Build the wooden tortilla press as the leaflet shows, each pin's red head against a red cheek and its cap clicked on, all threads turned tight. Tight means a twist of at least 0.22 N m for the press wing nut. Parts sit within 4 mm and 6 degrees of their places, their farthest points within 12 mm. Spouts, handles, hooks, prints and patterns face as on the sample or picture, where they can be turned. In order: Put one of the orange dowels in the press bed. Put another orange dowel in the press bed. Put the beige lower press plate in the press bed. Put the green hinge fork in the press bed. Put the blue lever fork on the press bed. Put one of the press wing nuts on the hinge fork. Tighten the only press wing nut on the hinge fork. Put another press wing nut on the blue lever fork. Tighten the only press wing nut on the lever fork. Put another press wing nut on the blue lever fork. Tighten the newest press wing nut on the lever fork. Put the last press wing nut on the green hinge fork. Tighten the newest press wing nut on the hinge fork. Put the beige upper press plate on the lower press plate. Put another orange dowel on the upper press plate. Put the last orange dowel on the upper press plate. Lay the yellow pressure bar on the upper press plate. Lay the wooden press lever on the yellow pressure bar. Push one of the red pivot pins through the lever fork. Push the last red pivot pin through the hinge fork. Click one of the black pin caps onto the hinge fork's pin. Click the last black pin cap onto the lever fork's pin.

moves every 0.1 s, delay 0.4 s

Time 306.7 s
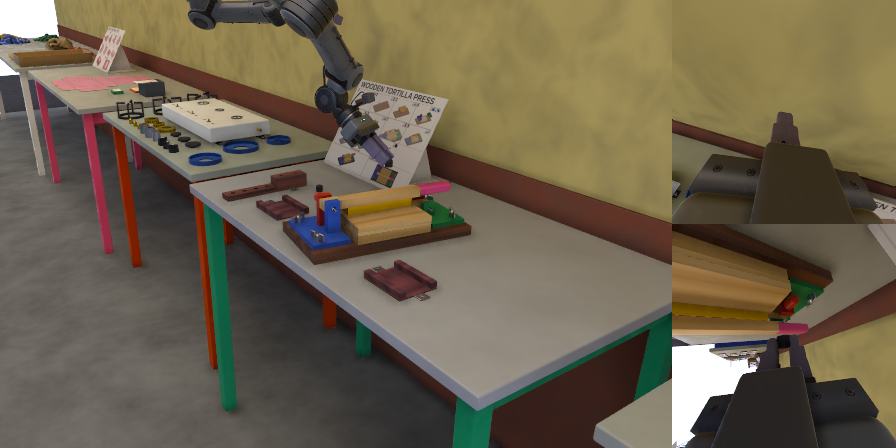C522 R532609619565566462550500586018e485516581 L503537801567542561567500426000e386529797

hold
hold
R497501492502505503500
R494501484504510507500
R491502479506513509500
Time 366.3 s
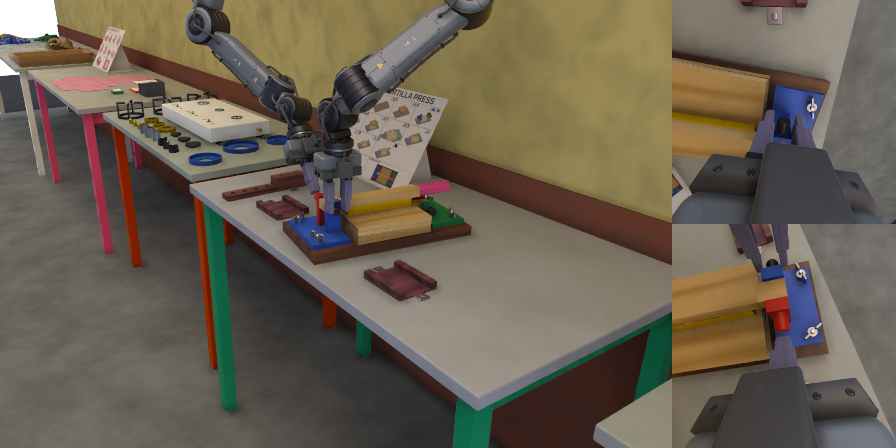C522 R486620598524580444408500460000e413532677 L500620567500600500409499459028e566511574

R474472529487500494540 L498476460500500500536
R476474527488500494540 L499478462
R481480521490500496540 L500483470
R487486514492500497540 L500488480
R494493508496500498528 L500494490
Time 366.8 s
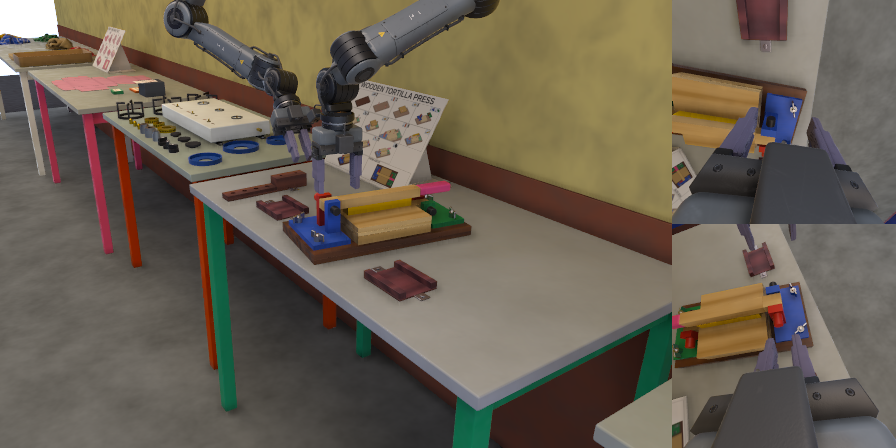C522 R478601608529570434408500460030e396528688 L500604554499600499409499459079e568505568

hold
hold
hold
hold
hold
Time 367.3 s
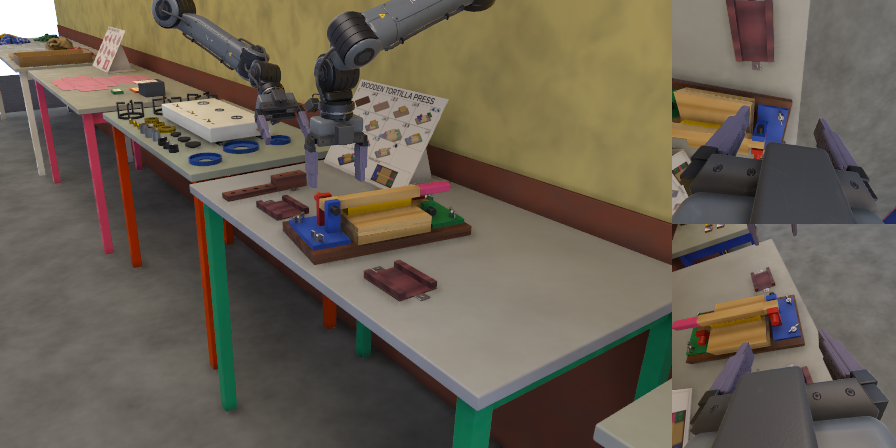C522 R470593616533558426408500460094e386523700 L500597542499600499409499459094e566501563

R500500501
R499501501
hold
R500500500
hold
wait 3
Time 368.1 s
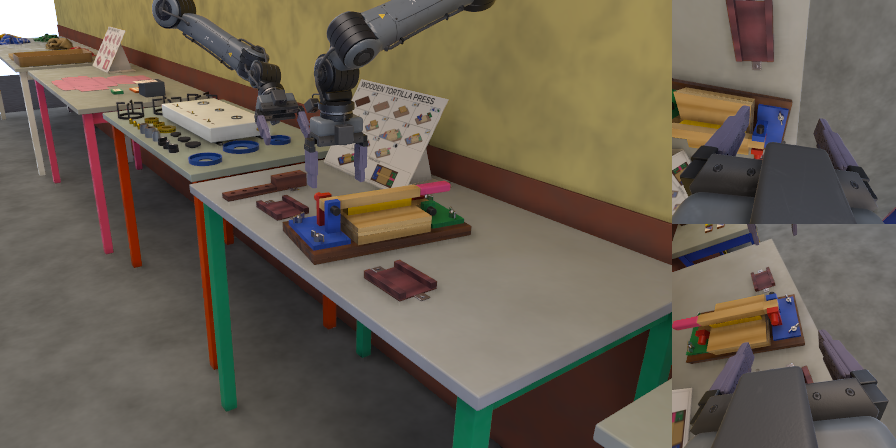C522 R470593616533558426408500460094e386523700 L500597542500600499409499459094e566501563

hold
hold
hold
hold
hold
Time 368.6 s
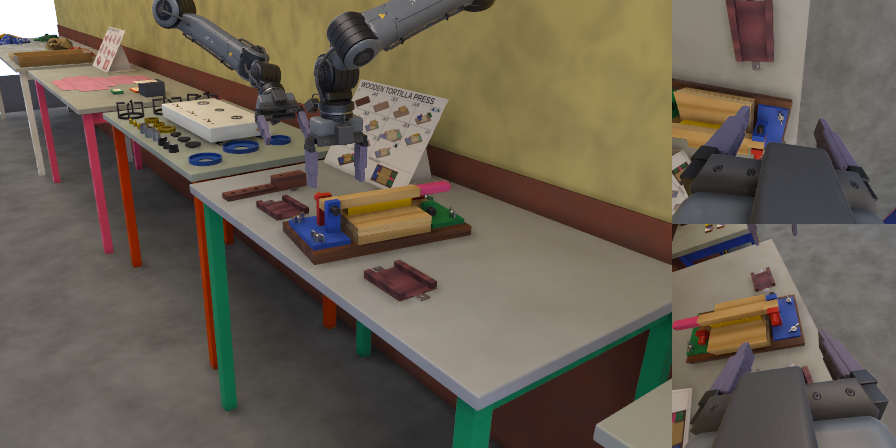C522 R470593616533558426408500460094e386523700 L500597542500600499409499459094e566501563

hold
hold
hold
hold
hold
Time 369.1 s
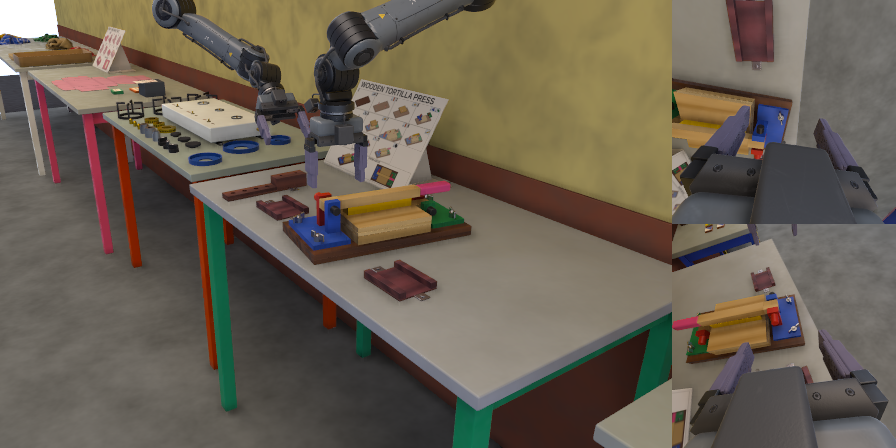C522 R470593616533558426408500460094e386523700 L500597542500600499409499459094e566501563

done
